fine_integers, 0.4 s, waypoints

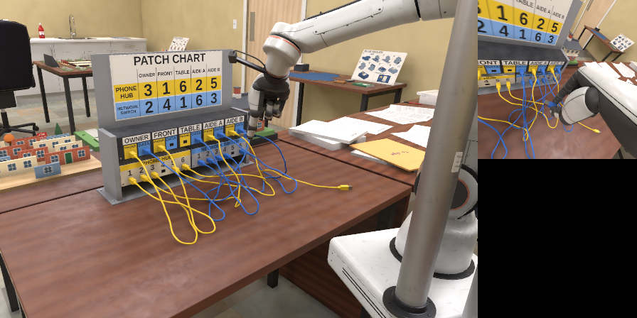R 483 293 209, 6 18 -98, 95 -31 0, 0, tips 22 53 176, 23 81 179, 9 64 89, -14 61 79, -31 60 72. Base. Camera -485 611 508, 90 -26 -36, -27 -96 2
48313,29258,20851,-24454,-17719,-2386,0,2167,5298,17587,2287,8134,17912,926,6418,8897,-1431,6117,7936,-3132,5990,7190,0,0,0

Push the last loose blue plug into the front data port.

48387,37365,20639,-28252,-11709,-2730,0,2916,9084,15887,3020,4127,16018,922,6427,8900,-1500,6107,7859,-3034,5913,7264,5,-1,-2
